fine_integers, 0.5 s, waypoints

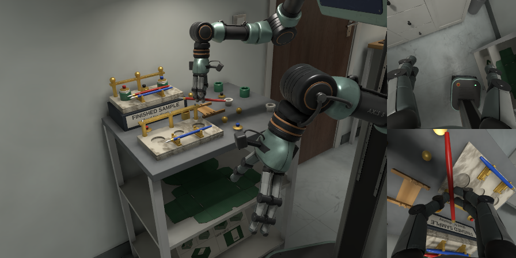R 407 -363 118, 8 13 -99, 50 85 15, 6, tips 0 -11 145, 12 11 146, -12 11 146. L 431 240 142, 42 0 -91, 0 -100 0, 126, tips 0 75 145, 12 -74 147, -12 -74 147. Base. Camera 584 670 534, -12 -88 -46, -98 17 -6
40674,-36319,11770,8069,29870,2264,558,0,-1141,14525,1151,1106,14646,-1151,1149,14637,43143,24020,14153,30665,-4,6739,12610,0,7514,14544,1151,-7408,14653,-1152,-7408,14653,0,0,0

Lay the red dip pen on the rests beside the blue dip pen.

45847,-28582,9915,-1590,31259,3963,0,0,-326,14194,1152,444,14412,-1152,722,14488,43125,24013,14166,30660,-5,6751,12610,0,7516,14543,1151,-7410,14652,-1152,-7410,14652,2,-2,-3
